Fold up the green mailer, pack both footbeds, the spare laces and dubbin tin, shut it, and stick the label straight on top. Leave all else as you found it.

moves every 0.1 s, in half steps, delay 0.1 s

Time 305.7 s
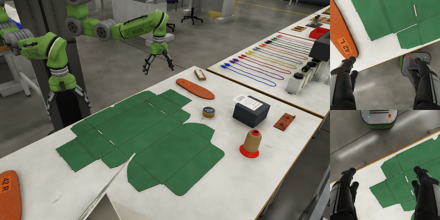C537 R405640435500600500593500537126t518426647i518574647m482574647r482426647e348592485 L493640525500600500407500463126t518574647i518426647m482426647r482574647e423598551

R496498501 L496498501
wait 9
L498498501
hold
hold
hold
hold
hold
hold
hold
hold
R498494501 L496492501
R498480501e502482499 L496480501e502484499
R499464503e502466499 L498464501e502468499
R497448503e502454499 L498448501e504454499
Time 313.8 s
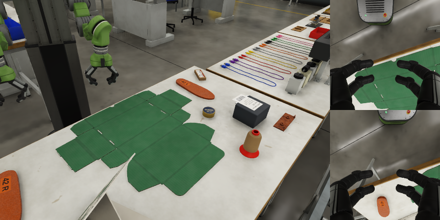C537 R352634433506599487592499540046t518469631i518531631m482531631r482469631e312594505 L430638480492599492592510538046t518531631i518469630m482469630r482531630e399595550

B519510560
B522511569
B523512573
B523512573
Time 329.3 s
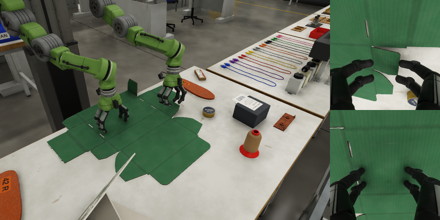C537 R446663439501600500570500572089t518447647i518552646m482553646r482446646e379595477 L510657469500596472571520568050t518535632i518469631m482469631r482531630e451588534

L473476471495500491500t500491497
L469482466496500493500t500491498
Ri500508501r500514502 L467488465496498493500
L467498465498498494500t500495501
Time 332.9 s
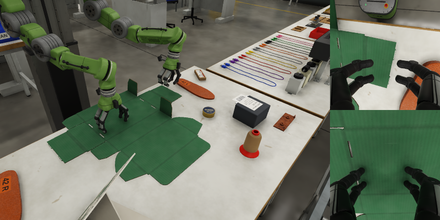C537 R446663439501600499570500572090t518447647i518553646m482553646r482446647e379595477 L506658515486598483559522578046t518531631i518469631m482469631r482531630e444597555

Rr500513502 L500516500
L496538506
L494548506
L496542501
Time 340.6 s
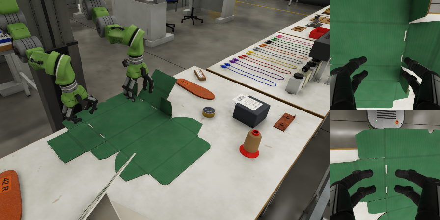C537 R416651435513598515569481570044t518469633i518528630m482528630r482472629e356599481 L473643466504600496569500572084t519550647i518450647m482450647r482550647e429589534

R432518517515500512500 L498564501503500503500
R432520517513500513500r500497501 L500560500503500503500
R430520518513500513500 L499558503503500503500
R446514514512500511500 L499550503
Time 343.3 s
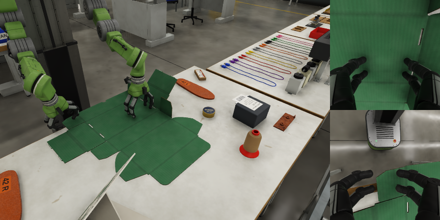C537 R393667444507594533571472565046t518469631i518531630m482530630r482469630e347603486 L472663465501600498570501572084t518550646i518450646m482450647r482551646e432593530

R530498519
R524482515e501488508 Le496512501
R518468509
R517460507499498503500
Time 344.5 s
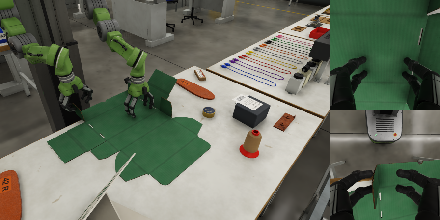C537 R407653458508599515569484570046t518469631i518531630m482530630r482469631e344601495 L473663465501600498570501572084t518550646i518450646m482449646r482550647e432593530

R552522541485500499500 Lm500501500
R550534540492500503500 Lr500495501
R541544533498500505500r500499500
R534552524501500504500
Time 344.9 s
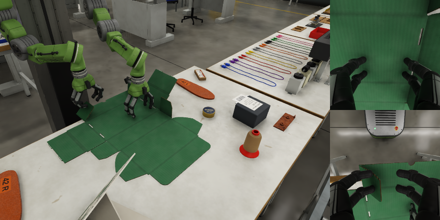C537 R416657467507600505570491571046t518468631i518531631m482530630r482470630e344604498 L473663465501600498570501572084t518549646i518450646m482449646r482550646e432593530

R524546515t500501500 Lr500495502
R513532506
R503498497r500500501
R497462491499500498500
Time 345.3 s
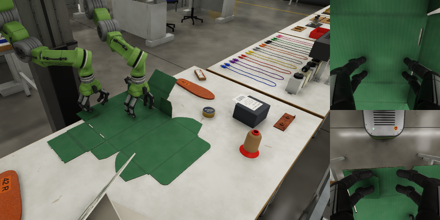C537 R419664470506600505570492571045t518469631i518531631m482530630r482469630e346606497 L473663465501600498570501572084t518549646i518450646m482450646r482550646e432593530

R495430480496500493500
R495414472487500487500
R504424454487500487500
R515450433492500490500
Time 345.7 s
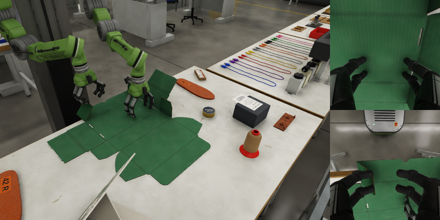C537 R418650467513599500569491572045t518469631i518531631m482530630r482469631e343604498 L473663465501600498570501572084t518549646i518450646m482450646r482550646e432593530

R527474413
R534492400
R538498394502500499500
R538500394
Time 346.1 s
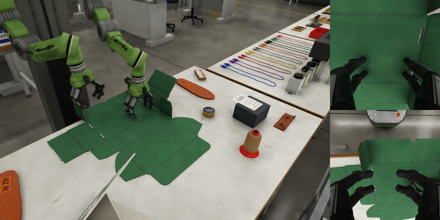C537 R423644449516599498569490572045t518469631i518531631m482530630r482469631e350602493 L473663465501600498570501572084t518549646i518450646m482450646r482550646e432593530

R538504394499500498500 Li500501502
R538510394499500498500
R537522397497500497500
R535532399
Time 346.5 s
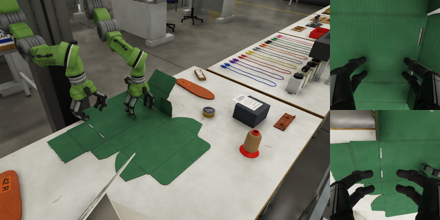C537 R430645429518598499568488572045t518469631i518531631m482530630r482469631e361598480 L473663465501600498570501572084t518550646i518450646m482450646r482550646e432593530

R535542404495500498500
R537544403494500496500
R537546403492500496500
R535544404492500496500
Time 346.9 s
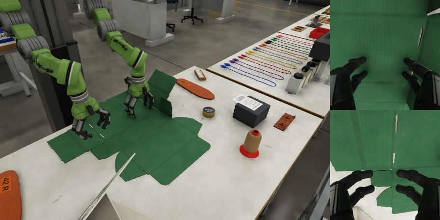C537 R436653409519598497568489573045t518469631i518531631m482530630r482469631e370594467 L473663465501600498570501572084t518550646i518450646m482450646r482550646e432593530

R528534427
R517518464497502497500 Lr500494502
R508508491
L498542505503498501500
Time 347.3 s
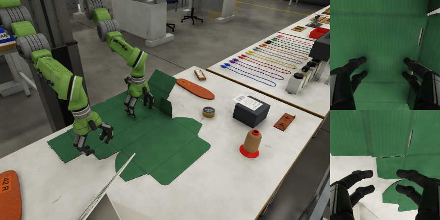C537 R441657398521598495568489573045t518469631i518531631m482530630r482469631e377588457 L473663465501600499570501572084t518550646i518450646m482450646r482550646e432593530

hold
hold
hold
hold
R505508496
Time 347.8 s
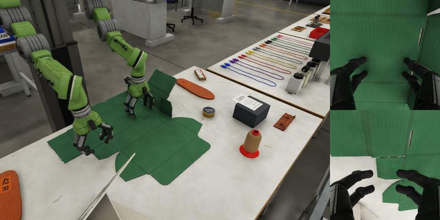C537 R440657398521597494568490573045t518469631i518531631m482530630r482469631e376589457 L473663465500600499570501572084t518550646i518450647m482450646r482551646e432593529

hold
hold
R505504496
hold
R505508496 Lr500493502
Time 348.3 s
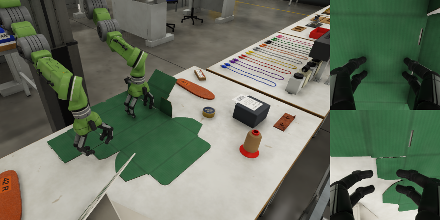C537 R441658398521597494568490573045t518469631i518531631m482530630r482469631e376589457 L473663465500600499570501572084t518550646i518450647m482450646r482551646e432593529

R504528499
R504548499
R504550499
R506536498
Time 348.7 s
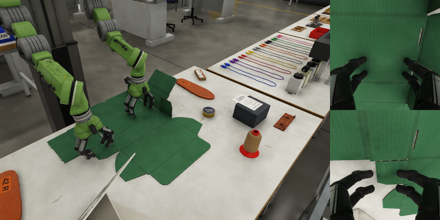C537 R440664398521598494568490573045t518469631i518531631m482530630r482469631e377589457 L473663465500600499570501572084t518550646i518450647m482450646r482551646e432593529

R509522501
R511510502
R513510508
R515510512 Lr500492502
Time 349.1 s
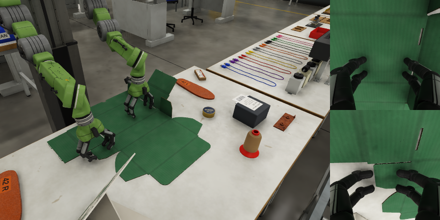C537 R442666398521598494568490573045t518469630i518531631m482530630r482469631e378589457 L473663465500600499570501572083t518550646i518450647m482450646r482551647e432593529

R513506508
R510502505t500501501
R508498504 L498542507
R507492502t500504500
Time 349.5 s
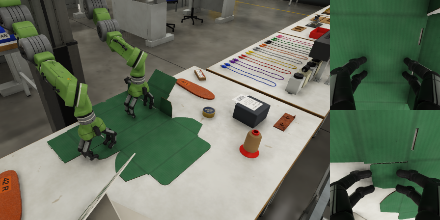C537 R443665400521598493568490573049t518466632i518531631m482530630r482469631e378589457 L472663465500600499570501572083t518550646i518450647m482450646r482551647e432593529

R507486502t500505499
R510480503t500506498 Li500500502r500491502
R513476506t500506498
R517470511t500507498
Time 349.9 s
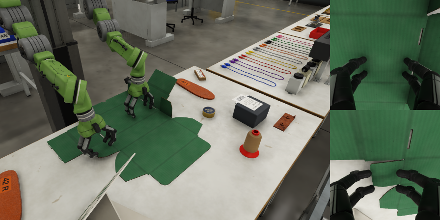C537 R443662400521597494568490573049t518466632i518531631m482530630r482469631e378590458 L472663465500600499570501572083t518550646i518450647m482450646r482551647e432593530

R520468516499500498500t500507497
R524470519496500495500t500508497
R527472524494500494500t500509497
R532476527494500494500t500509497 Lr500490502
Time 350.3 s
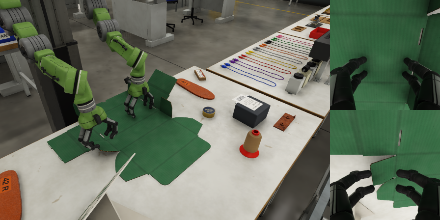C537 R445654402523597491568491573048t518466631i518531631m482530630r482469631e377590461 L472663465500600499570501572083t518550646i518450647m482450646r482551647e432593529

R536484530496500493500t500509498 Li500499501
R537492534498502494500
R537502534t500505502
R536514532t500502503
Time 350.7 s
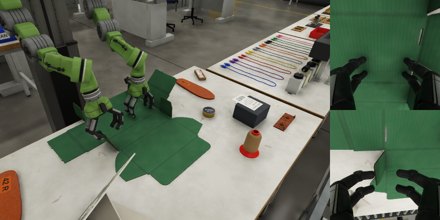C537 R451648408527595486567491573040t518474626i518531631m482530630r482469631e377592466 L473663465501600499570500572084t518550646i518450646m482450646r482550647e432593529

R537526534503500501500t500499505 Li500500502
R537534534504500505500t500495506 Lr500491501
R535540535506500506500t500491507 Li500501502
R540534531506500504500t500492505 Lr500492501
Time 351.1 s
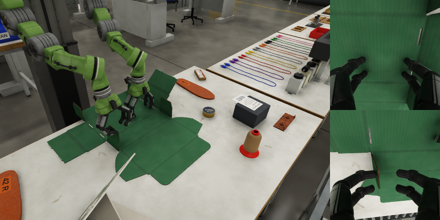C537 R457651415524596488568492573040t518475630i518531631m482530630r482469631e381591468 L473663465501600499570500572085t518550646i518448646m482450646r482549646e432593530

R538532531506500504500t500494502 Li500502502
R538538529506500506500 Lr500492502
R532546525506500504500t500498500 Li500503502
R528550520503500503500
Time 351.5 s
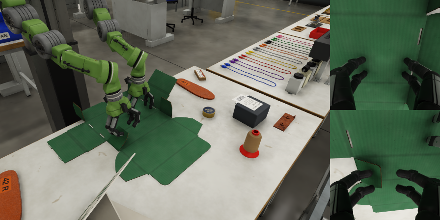C537 R464658422520598492568492573048t518467633i518531631m482530630r482469631e387588468 L473663465501600499570501572085t518550646i518449646m482450646r482549646e432593530

R517542511t500500499 Lr500493502
R510522503t500501498
R501488497499500498500
R494454494499500496500t500502500 Li500503502
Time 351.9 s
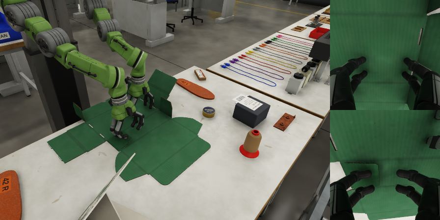C537 R467663424519598492568492573048t518467631i518531631m482530630r482469631e391586468 L473663465501600499570501572084t518550646i518449646m482450646r482550646e432593530

R482420489490500489500t500502500 Li500503503r500492503
R462412494486500484500
R437432494
R416460489501500497500 Li500504502
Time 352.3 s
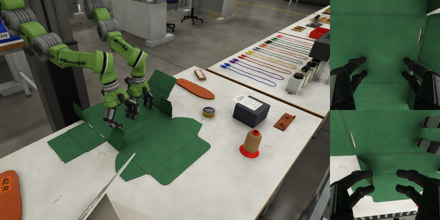C537 R461647424528595485567491573046t518469631i518531631m482530630r482469631e382593473 L473663465501600499570501572084t518550646i518449647m482450646r482550647e432593530

R399486484510500505500
R392502482514500510500
R390510480517500511500 Lr500493501
R390516476517500511500
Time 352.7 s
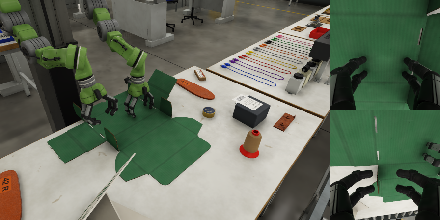C537 R440644421526596491568489573046t518469631i518531631m482530630r482469631e368598475 L473663465501600499570500572084t518550646i518450647m482450646r482550647e432593529

R395528464518504511500 Lr500492501
R402538453518508511500
R404546446520510508500
R407546445519510506500
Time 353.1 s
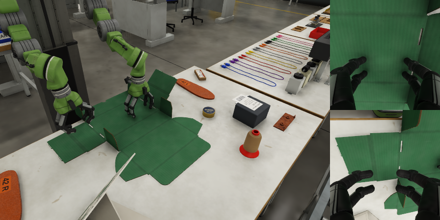C537 R418649414520598502571484569046t518469631i518531631m482530630r482469631e360599473 L473663465500600498570501572084t518550646i518450647m482450646r482550647e432593529

R405548444518510509500
R413544449515510507500
R446528466510506505500 Li500503501
R482514485
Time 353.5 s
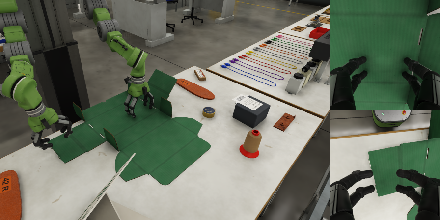C537 R399658404517598513576479562046t518469631i518531631m482530630r482469631e355598465 L473663465500600499570501572084t518550646i518450647m482450646r482550646e432593530

hold
hold
Lr500491502
Li500503502
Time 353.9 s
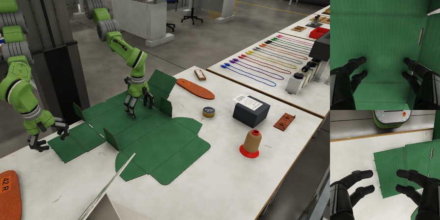C537 R398658404516598513576479561046t518469631i518531631m482530630r482469631e354598464 L473663465501600499570500572084t518550646i518450646m482450646r482551646e432593530

R504502499
R504500499 Lr500491502
Re501480497
Li500503503
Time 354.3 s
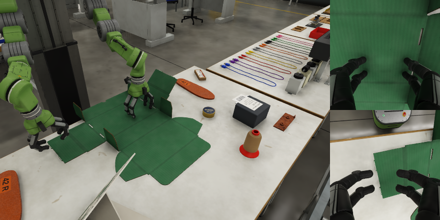C537 R398658404516598513576479561046t518469631i518531631m482530630r482469631e354598464 L473663465501600499570500572084t518550646i518450646m482450646r482551646e432593529

hold
hold
R501526502 Lr500490502
R496548506
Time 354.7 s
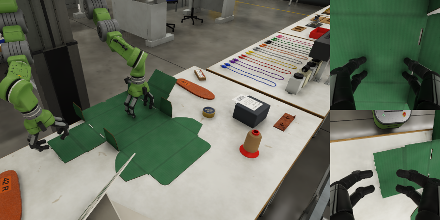C537 R398658404516598513576479562046t518469631i518531631m482530630r482469631e354598464 L473663465500600499570501572084t518550646i518450647m482450646r482550646e432593530

R496550506
R503536501
R509520501 Li500503502
R512510504
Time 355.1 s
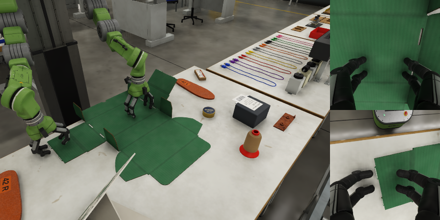C537 R397666405516598513576479561045t518469630i518531631m482530630r482469630e354600465 L473663465500600499570501572084t518550646i518450647m482450646r482550647e432593530

R517508511
R520506514
R517504511503500501500
R511502509506500504500
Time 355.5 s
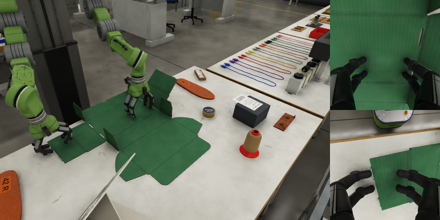C537 R398666407516598512576480562049t518465631i518531631m482530630r482469631e354601467 L473663465500600499570501572083t518550646i518450647m482450646r482551647e432593529

R510500505511500507500t500505500
R510498503515502512500t500507499 Lr500489501
R510494503521502518500t500508498
R510492503525502525500t500509497
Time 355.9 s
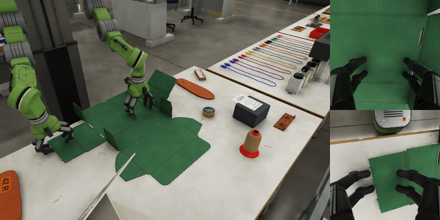C537 R399665407509598519577481561051t518464632i518531631m482530630r482469631e356598463 L473663465500600499570501572083t518550646i518450647m482450646r482551647e432593530

R512490504529502528500t500510497
R513490506531500528500t501511497e555424426 Lr500489502e496512501
R511488509530496526500e555424426 Lr500488502
R510488511528490520500t501511497 Li500502502
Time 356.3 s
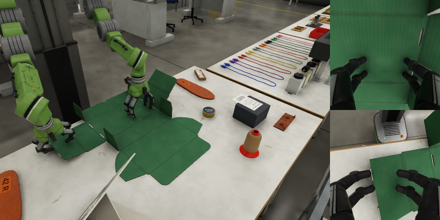C537 R398662408491592537580484558049t519466631i518531631m482530630r482469631e366587450 L473663465500600499570501572083t518550646i518450647m482450646r482551646e432593530

R510490516523482511500t500511497
R510488518520476502500
R508492518516472492500e511500494 Li500501501e496508501
R506494517514470487500t500509498e499518509
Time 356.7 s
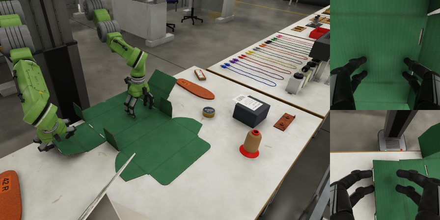C537 R398659410480585548572480567046t519469630i518531631m482530630r482469631e375574439 L473663465500600499570501572083t518550646i518450647m482450646r482551646e432594530

R503496516511468482500e490526520
R503494516507468478500 Lr500487502
R501496510505470477500 Li500502502
R499496504501472478500t499504500
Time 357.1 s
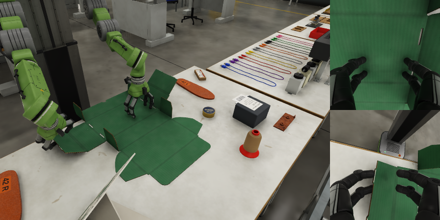C537 R398657412480585548551467579042t519473629i518531631m482530630r482469631e373578442 L473663465501600499570500572084t518550646i518450646m482450646r482550646e432592530

R499492503496476476500t499503501 Lm500501501
R500486506490480476500t499501501
R508476510483488476500t499500501 Li500502503
R515466514479496475500t500498501
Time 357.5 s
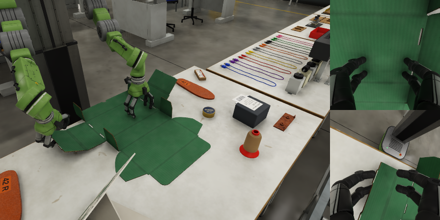C537 R397654412487590541532465588040t518474629i518531631m482530630r482468631e368582449 L473663465501600499570500572084t518550646i518450646m482449647r482550646e432592530

R524454519475500477500r500501499
R529446524474502479500t500497501
R540444531475508483500t500497500
R548446536475512483500t500497500r500502499 Li500503502m500502500
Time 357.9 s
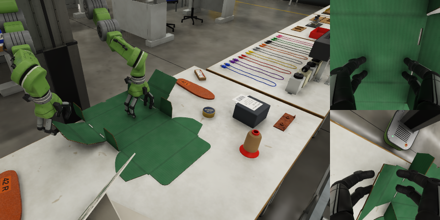C537 R401645416503597523528477593043t518472631i518531631m482530630r482468631e360588464 L473663465501600499570501572084t518550646i518449647m482450647r482550647e432592530

R559450543477516482500
R565456548477518482500
R576466555479520482500
R580476561482522483500 Lm500499500
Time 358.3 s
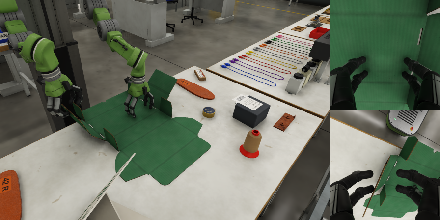C537 R413634426517598504537490592045t518469631i518531631m482530630r482469631e356593477 L473663465501600499570501572084t518550646i518449647m482451647r482550647e432592529

R583488565483524482500
R581498565485524482500
R578508560490524484500
R565512548496524489500 Li500504501r500489501
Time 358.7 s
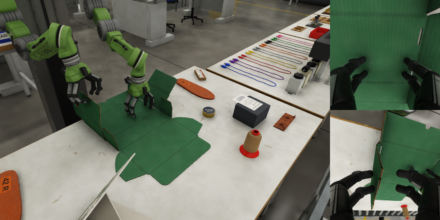C537 R429631439529595488551495586045t518469631i518531631m482530630r482469630e354600487 L473663465501600499570501572084t518550646i518449647m482450647r482550647e432592529

R533500516502522493500r500502500
R498480482505520496500r500501500
R469462453507516496500r500499500
R454456440509512495500t501500500 Li500505502
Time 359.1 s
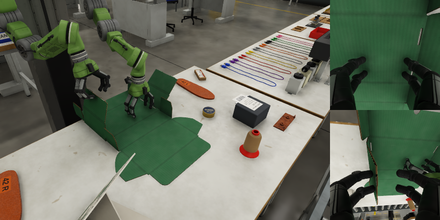C537 R433629441531594484563492577046t518469631i518531631m482530630r482470630e355601489 L473663465501600498570501572085t518550646i518449646m482450647r482550646e432592530

R452460438507506496500 Lr500489502
R457468449506502498500
R476484468 Li500505502r500489502
Li500505502
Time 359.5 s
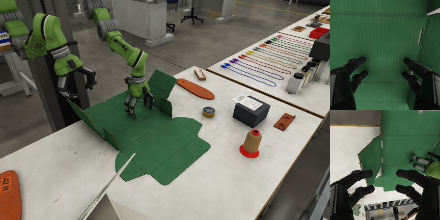C537 R423620431534593487566486574046t519469631i518531631m482530630r482469630e353599485 L473663465501600498570501572084t518550646i518449646m482450647r482550646e432593530

Li500505502
hold
Rt499500500
hold
R504504494
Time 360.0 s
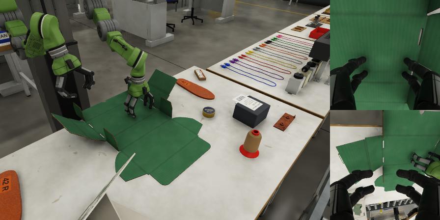C537 R422620430533594487566487574046t519469631i518531631m482530630r482469630e354598485 L473663465501600498570501572084t518550646i518449646m482450647r482550646e432592530

Li500506502m500499499
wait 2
Rt500499502i500502502m500502502r500498502
Rt500490510i500511510m500511510r500489510 Lm500500501
Rt500474516i500527516m500527516r500474516
